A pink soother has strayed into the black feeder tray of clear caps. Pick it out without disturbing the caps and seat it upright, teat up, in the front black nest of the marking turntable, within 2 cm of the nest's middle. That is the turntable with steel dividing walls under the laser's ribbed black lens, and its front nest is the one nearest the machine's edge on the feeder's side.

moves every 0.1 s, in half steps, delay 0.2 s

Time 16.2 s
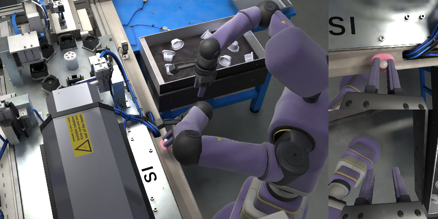C554 R534757458490599497474501597030e585702492 L507771418444583496483493598012e524705371

L502468500
L502484498
hold
hold
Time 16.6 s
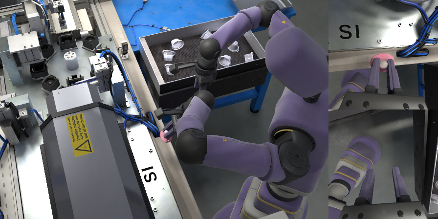C554 R534757458490599497474501597030e585702492 L507760418445583496483493598012e525699368

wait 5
L502500500
hold
hold
hold
L496486502500500500504
L485472507
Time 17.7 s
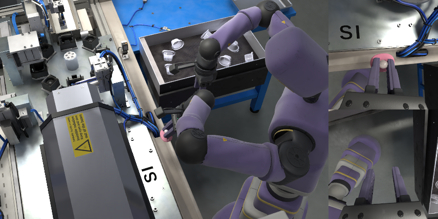C554 R534757458490599497474501597030e585702492 L507760418444583496483493598012e525699368

L467456515498500500500
L451444520496500502500
L434450525496500500500e506484528
L418462527
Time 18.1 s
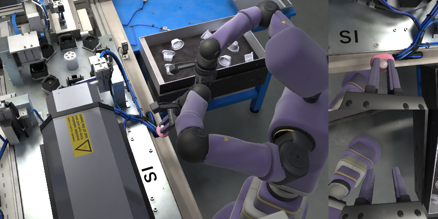C554 R534757458490599497474501597030e585702492 L503754420445583495483494598012e526697369

L409478519498502502500
L406490510496502502500
L410498501
L418504499498500502500
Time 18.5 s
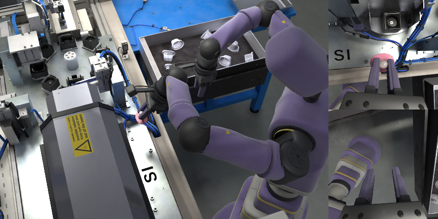C554 R534757458490599497474501597030e585702492 L485746425446584493483497598012e527696375

L434512497
L452518496498502502500
L473520494
L492518495
